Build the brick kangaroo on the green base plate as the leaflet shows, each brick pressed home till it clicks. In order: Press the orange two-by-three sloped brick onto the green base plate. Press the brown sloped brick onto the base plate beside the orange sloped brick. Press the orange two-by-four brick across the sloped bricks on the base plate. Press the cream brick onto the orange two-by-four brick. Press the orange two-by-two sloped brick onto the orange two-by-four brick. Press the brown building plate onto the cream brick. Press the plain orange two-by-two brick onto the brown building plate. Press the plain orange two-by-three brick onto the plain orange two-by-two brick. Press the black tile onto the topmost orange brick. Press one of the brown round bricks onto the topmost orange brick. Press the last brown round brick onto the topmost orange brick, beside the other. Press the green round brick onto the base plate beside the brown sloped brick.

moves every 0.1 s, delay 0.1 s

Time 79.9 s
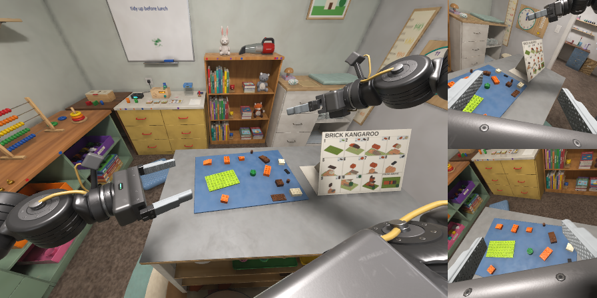C540 R563553368452555569584506554110e646528287 L476570310584513552553493416110e365592257

R498529534493493511500e500541527
R494536536492491511500e495545533
R488543538493490511500e490547538
R479550538493488510500e483551540
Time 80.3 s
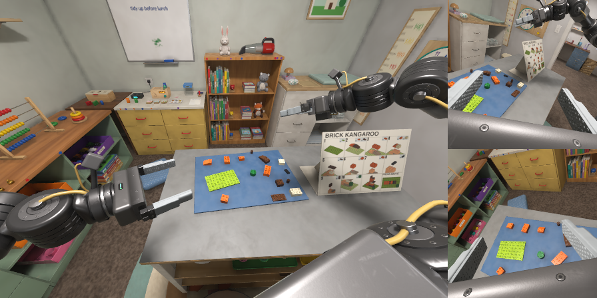C540 R561566382436553556575525562110e646545298 L476570310584513552553493416110e365592256

R470555537494487509500e476549545
R461560535496486508500e469546546
R452563532498485507500e462543546
R445564527499484505500e456535545
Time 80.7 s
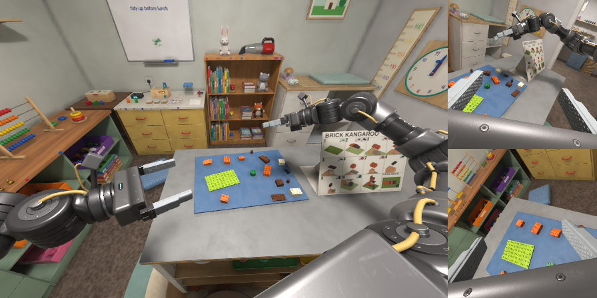C540 R547589397421548538557539572110e636566316 L476570310584513552553493416110e365591256

R438563521501483503500e449530545
R435560515503483501500e446523541
R434557510505483499500e442517539
R436551506508484497500e442512534
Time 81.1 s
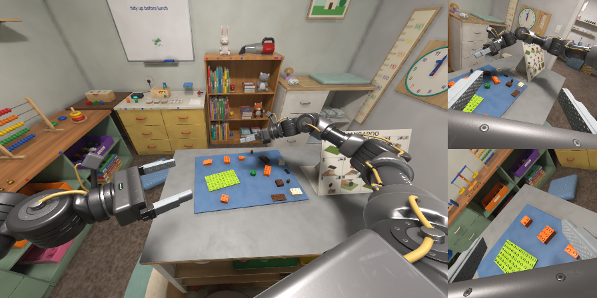C540 R525611405412544520539540583110e616579334 L476570310584513552553493416110e365591256

R440544503510484496500e442507529
R445538501511484495500e443502524
R451531500512485495500e446498521
R458525500512486495500e451494516
